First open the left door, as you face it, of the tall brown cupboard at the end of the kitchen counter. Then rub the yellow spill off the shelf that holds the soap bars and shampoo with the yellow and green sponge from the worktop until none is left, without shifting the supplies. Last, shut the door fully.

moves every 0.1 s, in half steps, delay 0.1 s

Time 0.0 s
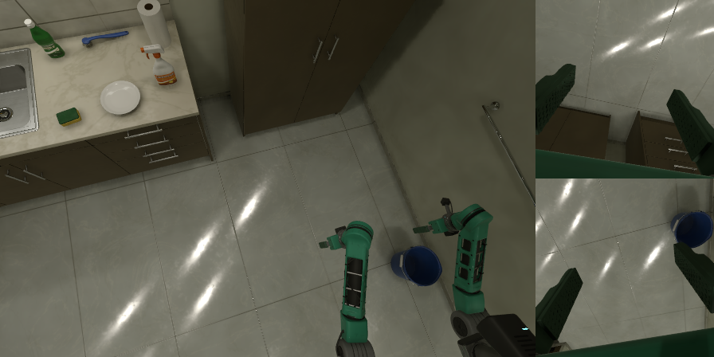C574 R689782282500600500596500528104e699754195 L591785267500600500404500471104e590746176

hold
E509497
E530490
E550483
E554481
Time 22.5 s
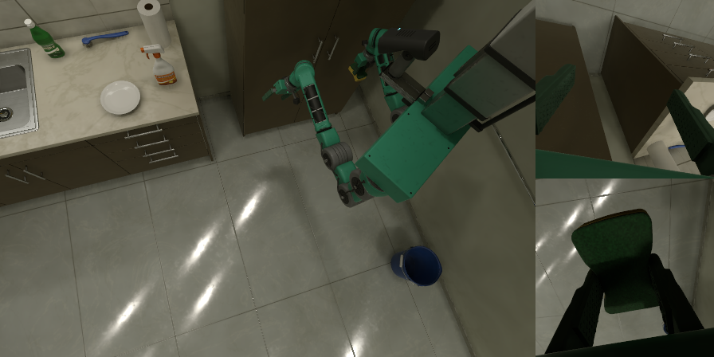C574 R651821493500600500592500540046e690791413 L530808443450586505415452478104e597774354

Re500498500 L460462556483558559500e517530497
Re500496500 L470454566480560562500e518532496
L483442573477562565500
L498434583474564571500
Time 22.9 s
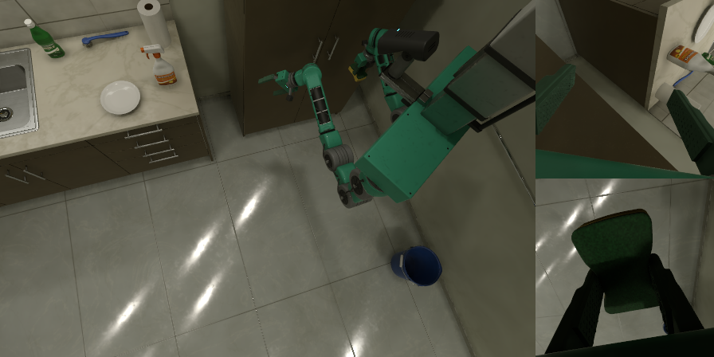C574 R651821493500600500592500540046e690790413 L524799455424561521441421517104e601779354

L521430589471566573500
L543428595471564576500
L565426596470564580500
L582430594470562583500
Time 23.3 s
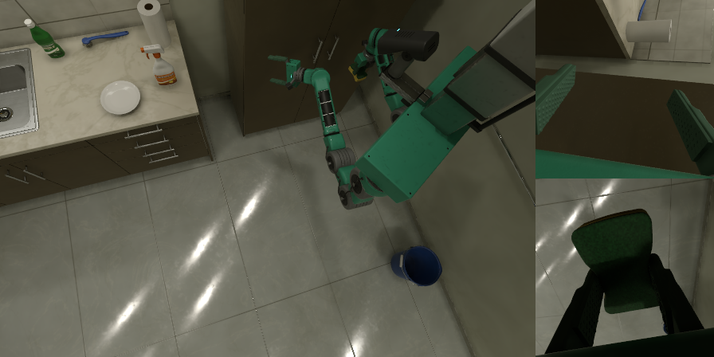C574 R651821493500600500592500540046e690790413 L531785474416526549501413549104e605784352

L582440580467556586500
L568458562464548589500
L558478553459544592500
L559496545459540592500
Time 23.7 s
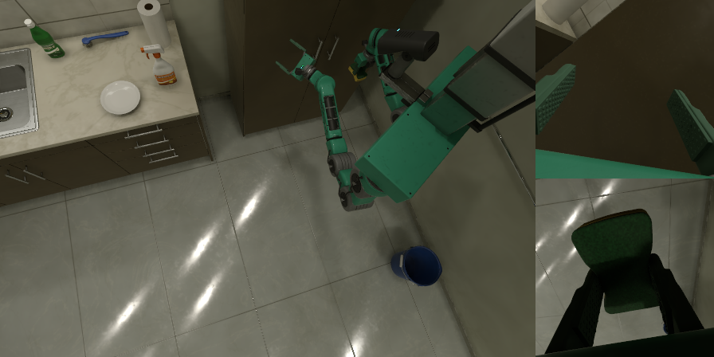C574 R651821493500600500592500540046e690790413 L545776488432495573564448556104e606788349

L569514538460538590500
L579530534463538585500
L588540534471542568500
L593544534481546541500
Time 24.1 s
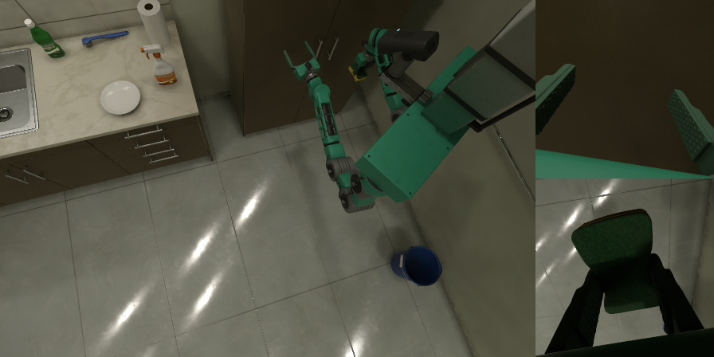C574 R651821493500600500592500540046e690790413 L561781495461485591591506540104e606793345

L595546533489546514500
L588546529490542499500
L576552520487536490500
L568556514483532489500
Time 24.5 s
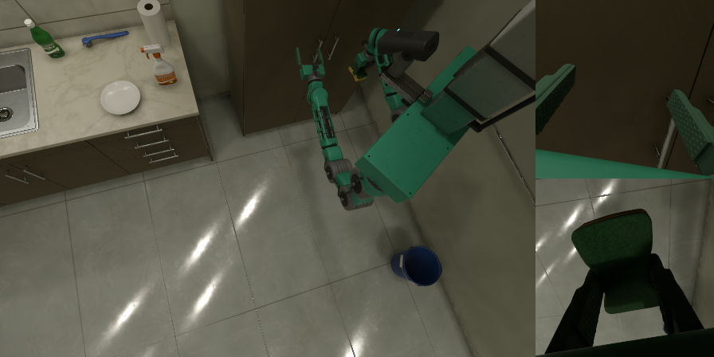C574 R651821493500600500592500540046e690790413 L578790501489491599598512512104e606798346

L558558510480528489500
L548556506482524490500
L540554500482518490500
L533550499482514493500
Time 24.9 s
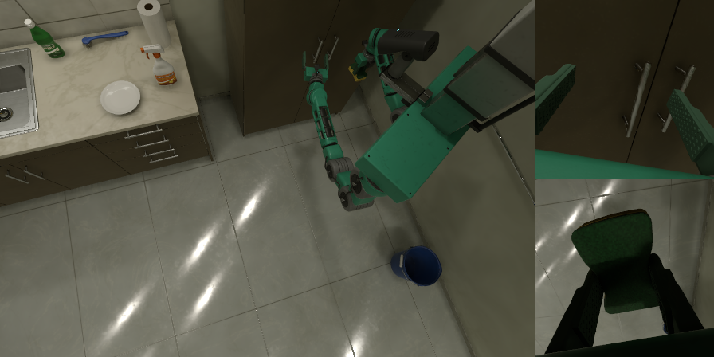C574 R651821493500600500592500540046e690790413 L588802502505504600600505495104e606794347

L527544499483512494500
L520536497486510494500
L513526496489506497500
L508518497492504497500
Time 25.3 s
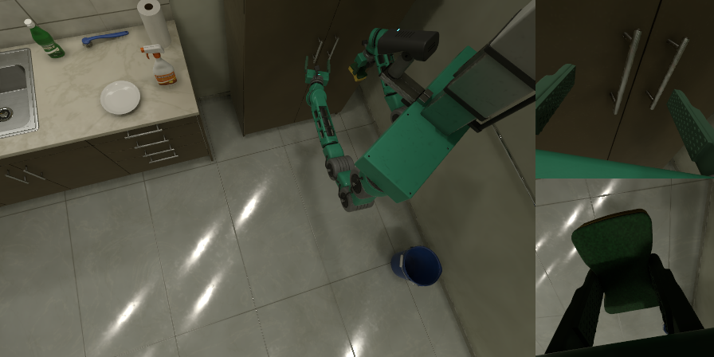C574 R651821493500600500592500540046e690790413 L593809501512514598599501488104e606791347

L504512499
hold
hold
hold
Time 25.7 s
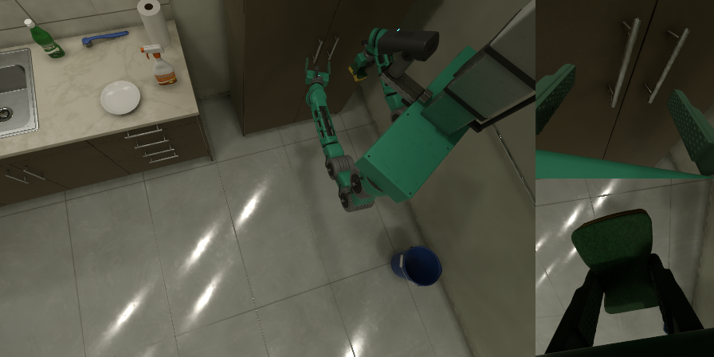C574 R651821493500600500592500540046e690790413 L593811501513516598599500487104e606791347

L503502520500500500460
L507504541500500500460
L510504558500500500460
L510506564
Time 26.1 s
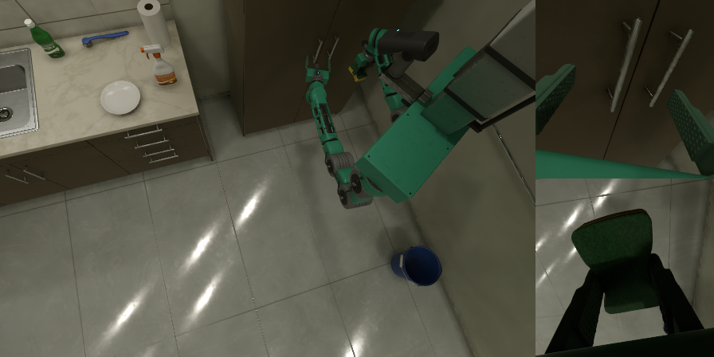C574 R651821493500600500592500540046e690790413 L594811508513515598599500487104e605790354

L510508564
L510508564500500500460
L507506555500500500460
L505506545500498500460
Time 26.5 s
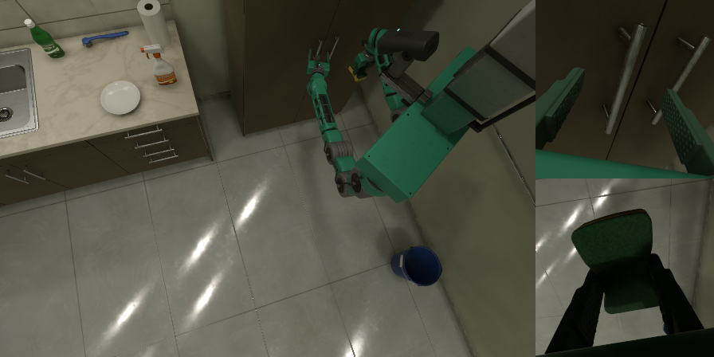C574 R651821493500600500592500540046e690790413 L596813521513515598599500487075e604787367

L506506537499498501460
L507508533499500501463
L504506533
L503504528
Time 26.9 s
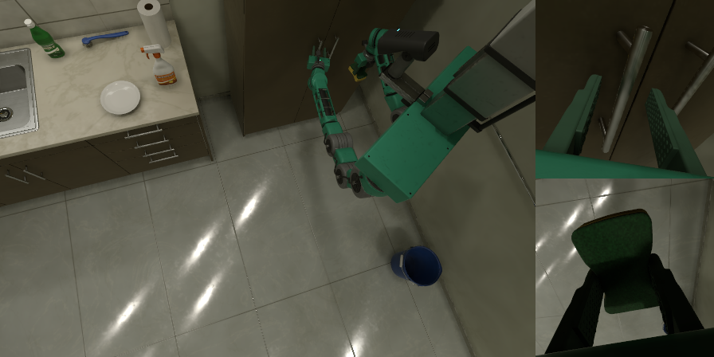C574 R651821493500600500592500540046e690790413 L597814528513516598599500487035e604785374

L501502518
hold
hold
L499500499500500500471
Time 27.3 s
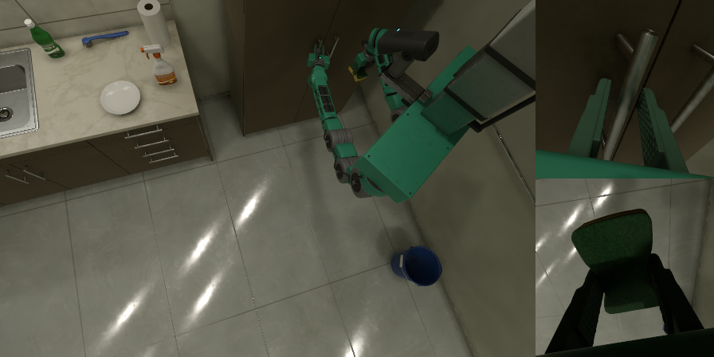C574 R651821493500600500592500540046e690790413 L598814530513516598599500487029e604784377

hold
L500500500
hold
hold
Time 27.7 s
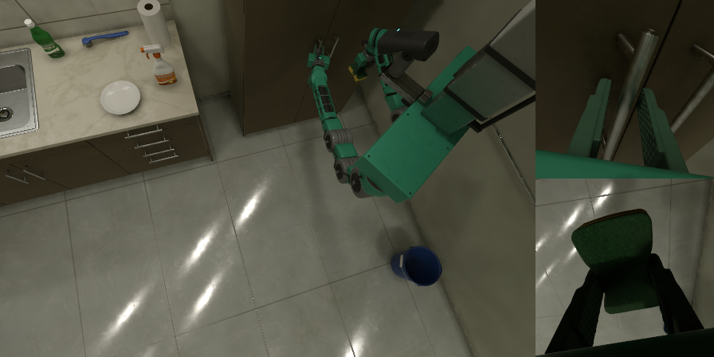C574 R651821493500600500592500540046e690790413 L598814530513516598599500487026e604784377

hold
hold
hold
hold
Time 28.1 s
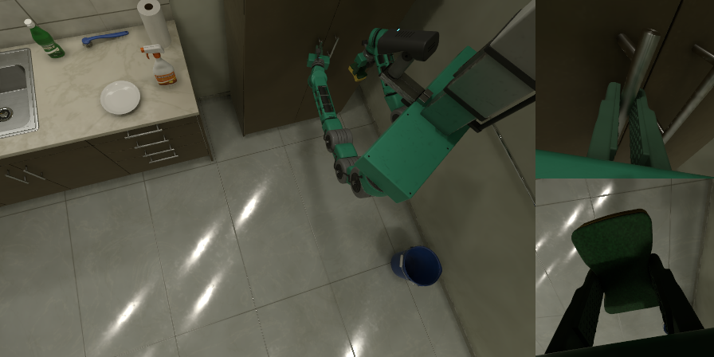C574 R651821493500600500592500540046e690790413 L597814530513516598599500487012e603784377

hold
hold
hold
L503500480
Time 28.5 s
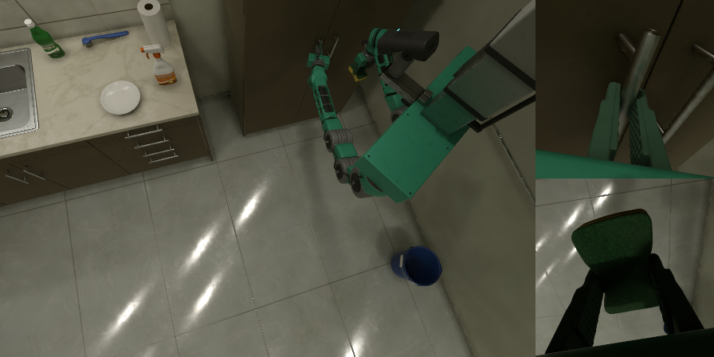C574 R651821493500600500592500540046e690790413 L597814530513516598599500487012e603784377

L507500456
L510500428
L510500408e513540405
L507500388500502500500
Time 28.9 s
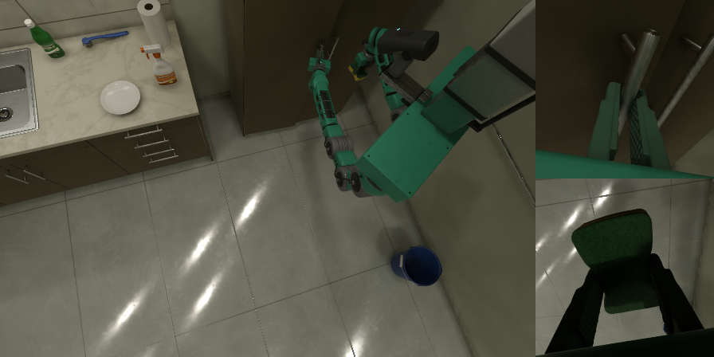C574 R651820493500600500592500540046e690790413 L599814519513516598599500487012e605789364

L502500380
L495502381500502500500
L488502388
L481502390
